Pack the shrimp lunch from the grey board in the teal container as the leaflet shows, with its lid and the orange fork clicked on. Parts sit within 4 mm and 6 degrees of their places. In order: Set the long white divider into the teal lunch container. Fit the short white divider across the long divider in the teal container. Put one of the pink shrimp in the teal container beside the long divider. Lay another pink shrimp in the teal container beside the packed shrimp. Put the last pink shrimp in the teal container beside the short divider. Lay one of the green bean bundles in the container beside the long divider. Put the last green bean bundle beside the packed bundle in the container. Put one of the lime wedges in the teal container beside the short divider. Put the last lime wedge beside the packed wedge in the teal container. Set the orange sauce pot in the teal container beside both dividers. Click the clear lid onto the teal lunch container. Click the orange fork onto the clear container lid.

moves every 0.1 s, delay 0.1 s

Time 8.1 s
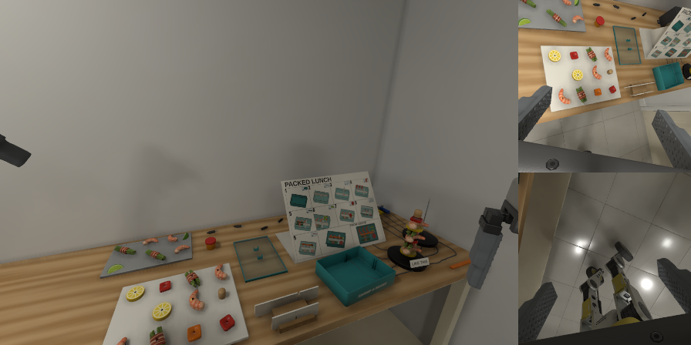C517 R577552291500600500580500440110e622512237 L412524318539575554591461489110e371532239 E506518

Re500500500 L541530518490511494500e507522547
L545529514488512497500e511516548
Re499498500 L548524510487512500500e515507548
L549523506487512503500e518502546
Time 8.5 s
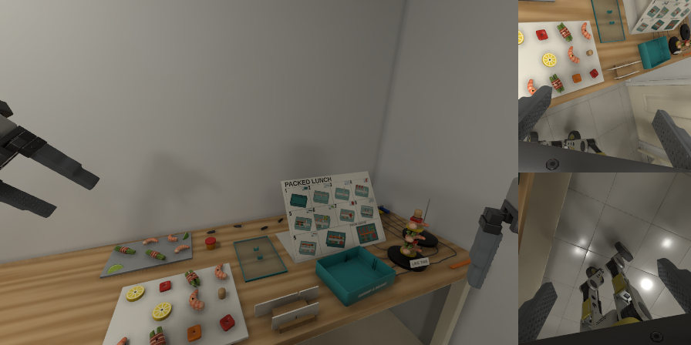C518 R577552291500600500580500440110e622512237 L429536325553577536585451480110e373542258 E506518

Re499499500 L548518502489512506500e521496543
Re499499500 L546517499491512509500e523491540
L542515497492510511500e524487535
L538513496494509512500e525485532
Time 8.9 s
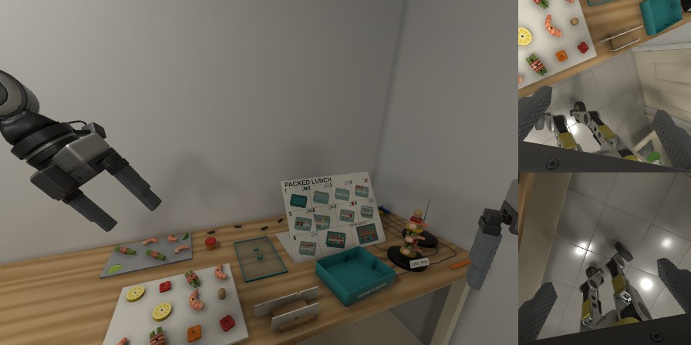C517 R577552291500600500580500440110e622512237 L450545327550586513585454473110e382541277 E506518

L533511494495508514500e526480528
L528510494497507514500e525478523
L522508494498506514500e524479519
L518507495499504514500e523480516
